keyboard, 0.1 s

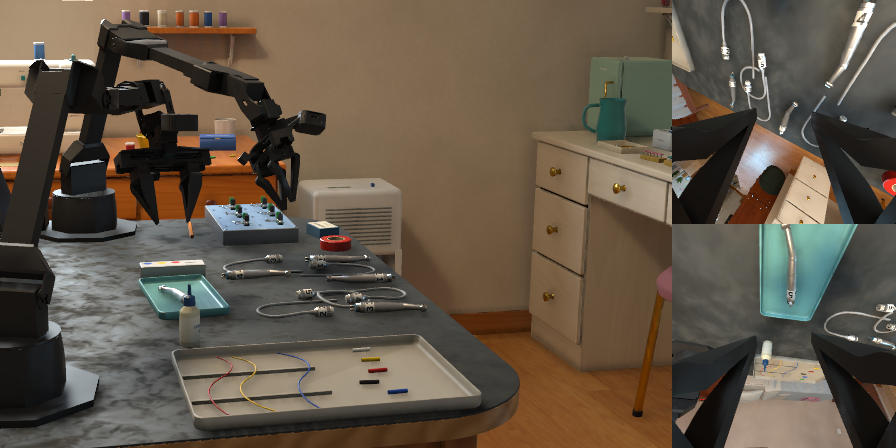R -250 355 1713, 22 87 -43, 85 4 52, 50. L -76 356 1870, 35 87 -34, -31 46 83, 50. Camera 1258, 0 21 98, 100 -1 0

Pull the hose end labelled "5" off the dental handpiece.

esc
